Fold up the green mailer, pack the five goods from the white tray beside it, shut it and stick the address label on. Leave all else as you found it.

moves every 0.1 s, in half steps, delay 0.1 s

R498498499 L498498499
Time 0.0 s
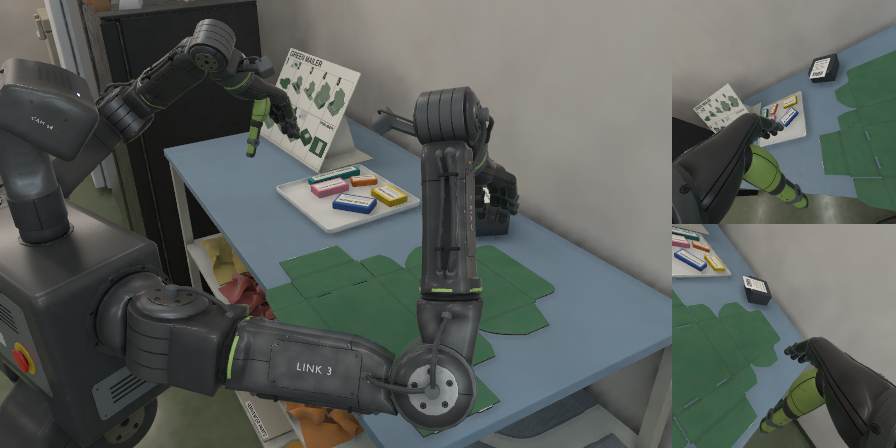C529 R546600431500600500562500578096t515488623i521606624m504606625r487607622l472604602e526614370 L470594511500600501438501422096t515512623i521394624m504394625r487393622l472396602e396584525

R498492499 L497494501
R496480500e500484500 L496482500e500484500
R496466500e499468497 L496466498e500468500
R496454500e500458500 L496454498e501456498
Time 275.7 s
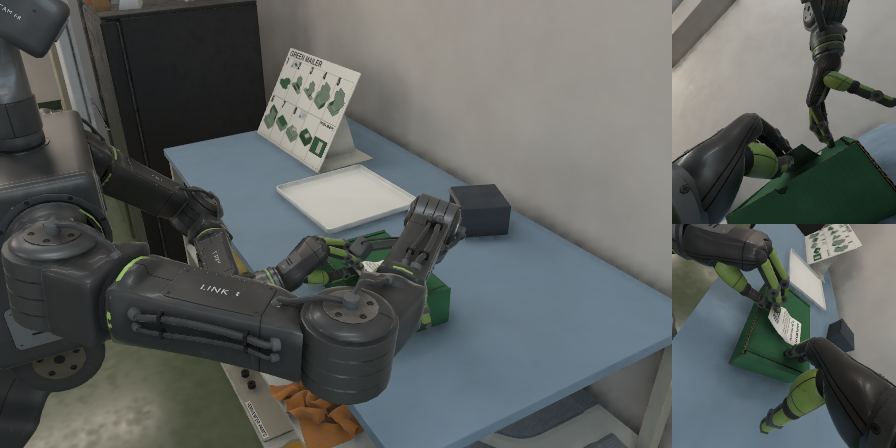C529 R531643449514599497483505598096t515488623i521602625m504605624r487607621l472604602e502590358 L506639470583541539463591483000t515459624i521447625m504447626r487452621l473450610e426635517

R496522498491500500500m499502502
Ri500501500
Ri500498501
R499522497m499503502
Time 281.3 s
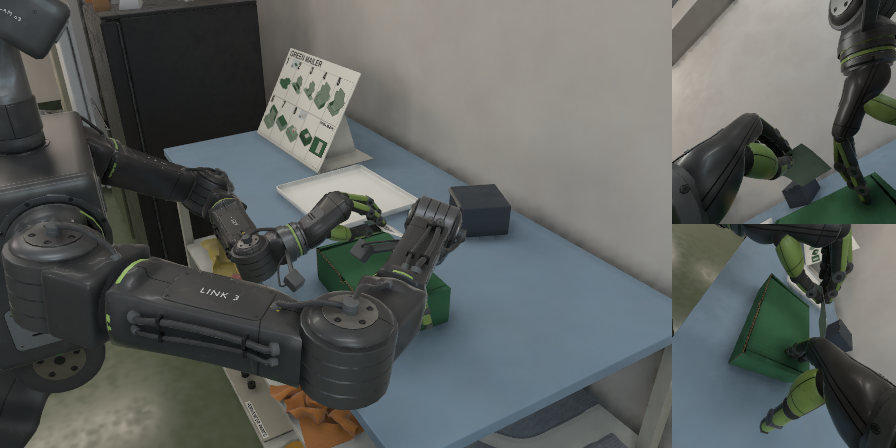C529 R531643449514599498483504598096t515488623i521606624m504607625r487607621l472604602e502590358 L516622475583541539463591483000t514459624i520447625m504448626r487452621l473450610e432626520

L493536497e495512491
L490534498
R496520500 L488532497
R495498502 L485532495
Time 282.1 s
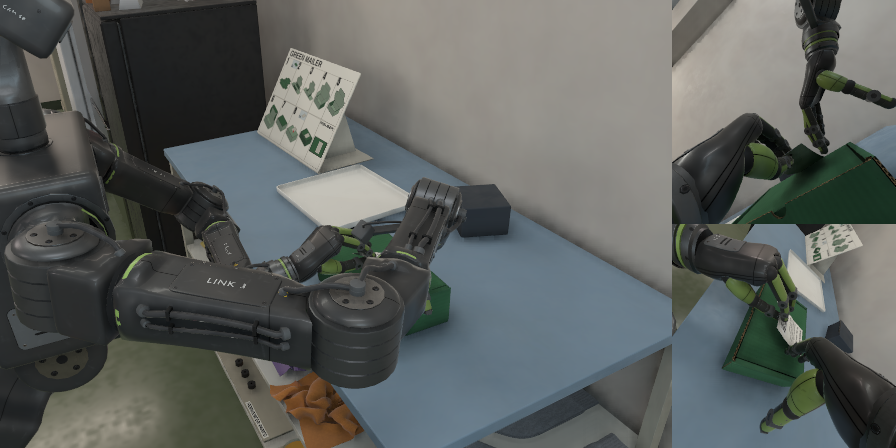C529 R532639457514599494482508598096t515488623i521606624m505611626r487607621l472604602e505588366 L511637473582541540463591482000t514459624i520447625m504448626r487452621l473450610e428633517

R505492581m499495499 L491516496
R503516552 L496506498
R500536520500500500500m500499500
R497534501e499512506
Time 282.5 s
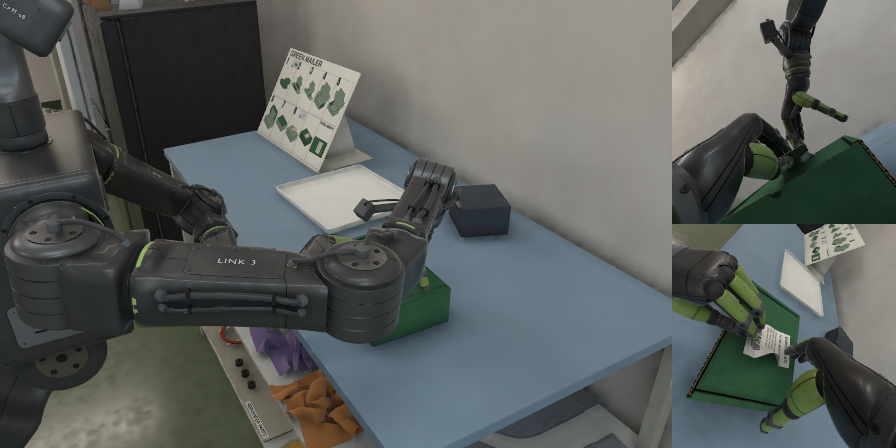C529 R532641468513599493482509598096t515488623i521606624m504606625r487607621l472604602e505588378 L511640472582541539463591482000t514459624i520447625m504448626r487452621l473450610e428634517

R498522499 L498498499t501493498
Rm500501501
R497514497
R497498497
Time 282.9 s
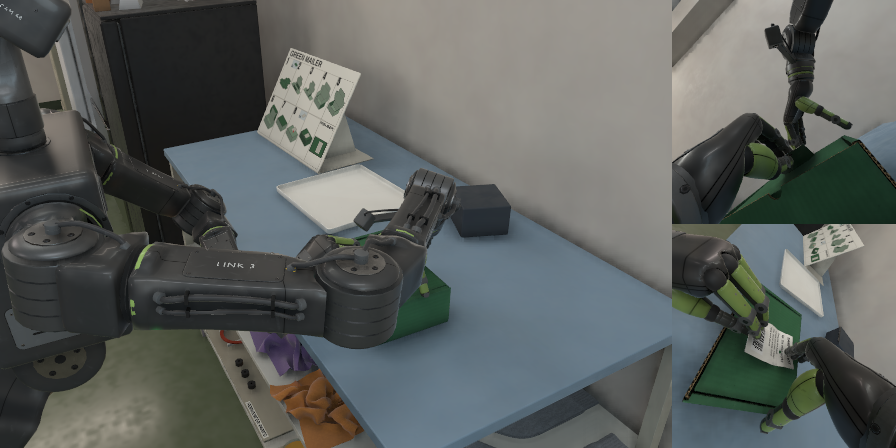C529 R532643469514599496481506598096t515488623i521606624m504605624r487607621l472604602e505590378 L511640472582541539463591482000t514459624i520447625m504448626r487452621l473450610e428634517

R495482496m500502501
R476482489m500501501
R460490482
R470510484m500499500
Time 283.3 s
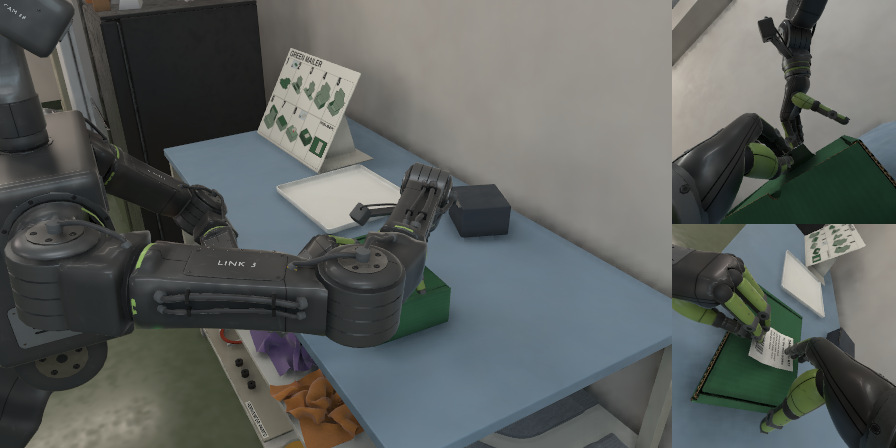C529 R528641466514599494482509598096t515488623i521606624m504607626r487607621l472604602e505588374 L511640472582541539463591482000t514459624i520447625m504448626r487452621l473450610e428634517

R487524494
R496532500
R498536499
R497536497
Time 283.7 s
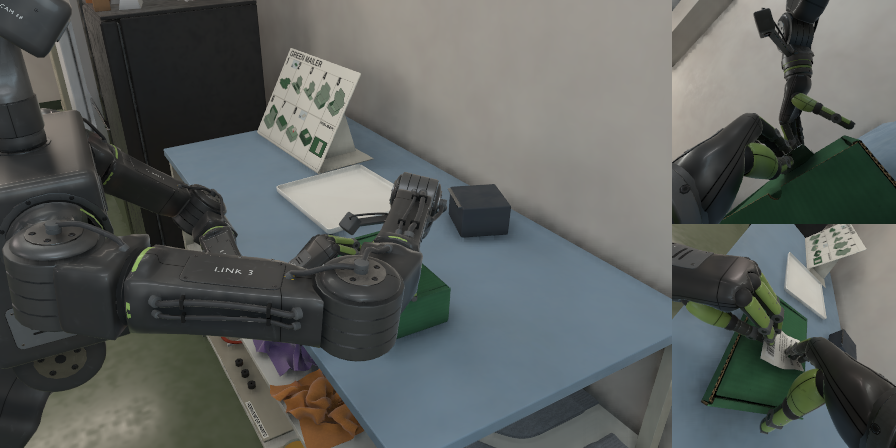C529 R527643466514599497482506598096t515488623i521606624m504604624r487607621l472604602e505590373 L510640472582541540463591482000t514459624i520447625m504448626r487452621l473450610e428634517

Rm500503501
hold
Ri501499500m500504502
Rm499504502 Lt501494498i500504498m500502499l500501500
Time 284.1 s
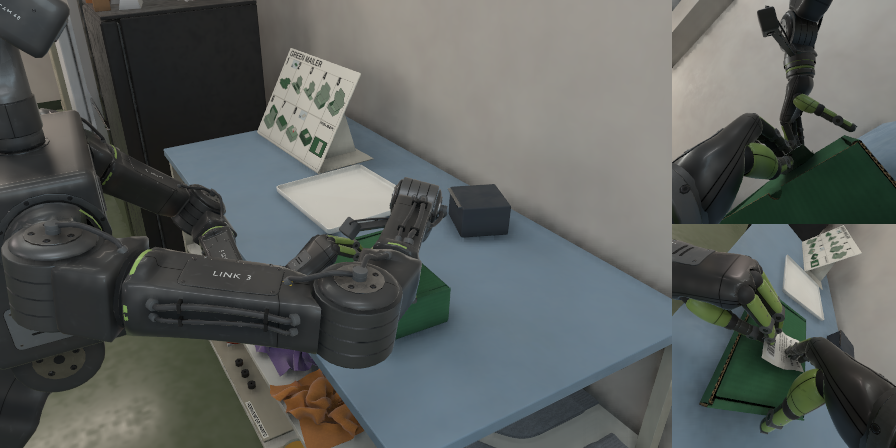C529 R527644466514599499482503598096t515488623i521606624m504604624r487607621l472604602e505591372 L510640472582541540463591482000t514459624i520447625m504448626r487452621l473450610e428634517

Rm499505502 L500496500t500498500i500501500m500501500l500501500
Ri501499501 L500494500t500501500i500499500m500499500r500499500l500499500
Rm499506502 L499492502t500503500i500497500m500497500r500496500l500496500
L501492503t500505500i500494500m500494500r500494500l500494500
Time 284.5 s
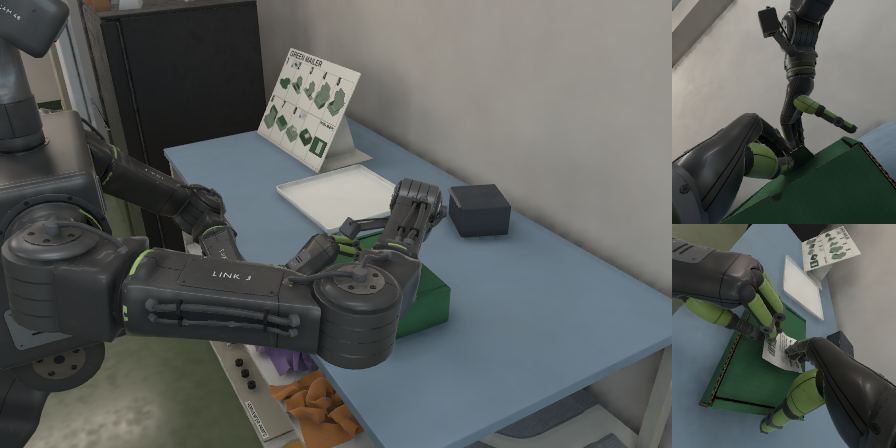C529 R527643466514599500482503598096t515488623i521606624m504604625r487607621l472604602e505591372 L511639472582541539463591482000t513462625i520446625m504447626r487451621l473449609e428633517

Rm499507502 Lt501507499i500494500m500492500r500492500l499487501
L499496502t502506499i500495501r500492500l500489500
Ri501498500 L496498500r500492500
Rm499508501 L492498499t502501499l500498499
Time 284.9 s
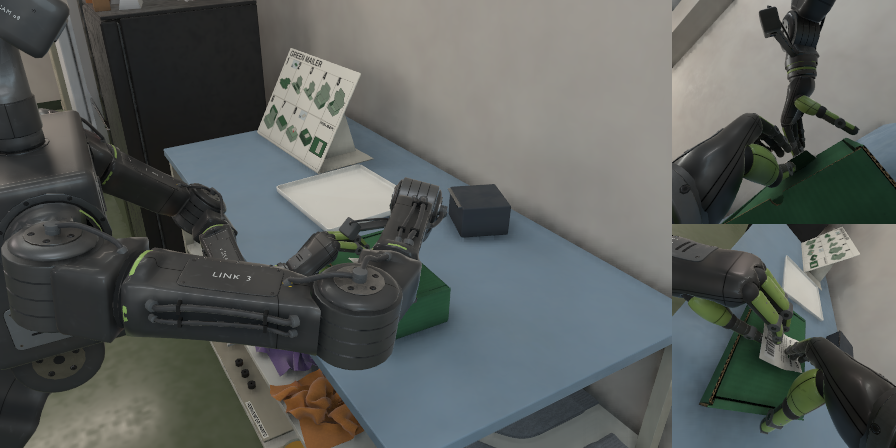C529 R527643466514599500482503598096t515488623i521606624m504604626r487607621l472604602e505591372 L511638472582540540464591482016t514471625i521440626m504439626r487442621l473437610e428633517

R501500503500500500500 L501500503t502498499
Ri500499501m499509500
Ri500501500 Lt501497500
Ri499501500m500498499 Lt501497500
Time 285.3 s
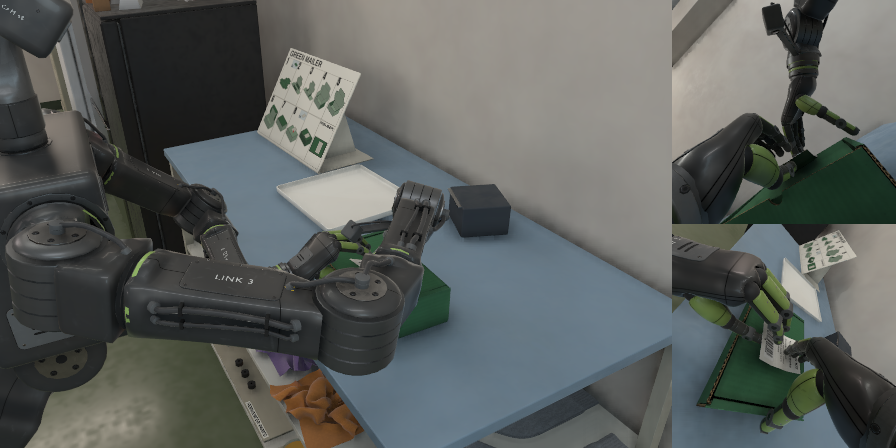C529 R528643467514599502481501598096t515488623i522605624m503613626r487607621l472604602e505592371 L511638472582541539463591482015t516469624i521439626m504439626r487439621l472437609e428633517

Rm500496500
Rm501494499 Lt500498500
Ri500502499
Ri500503499m501496500 Lt499499500
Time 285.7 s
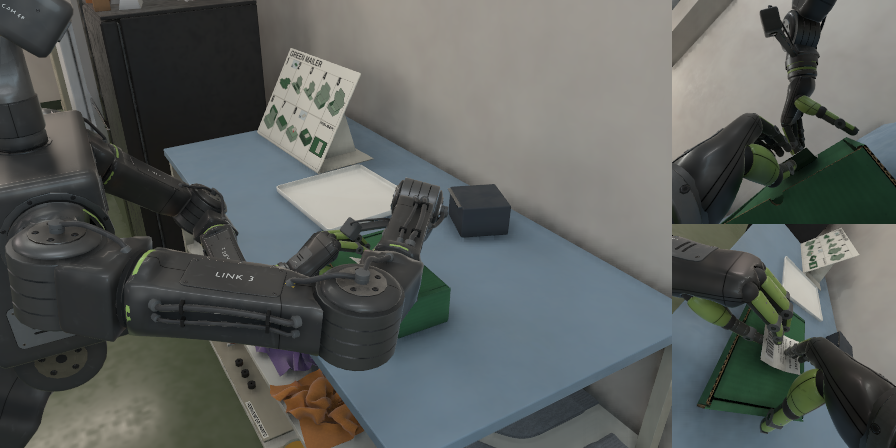C529 R527643467514599500481502598096t515488623i521604625m504607625r487607621l472604602e505591371 L511638472582541539463591482013t516467624i521439626m504439626r487439621l472437609e428633517

hold
Rm500499500
Ri501502499 Lt499500500
Ri501500500
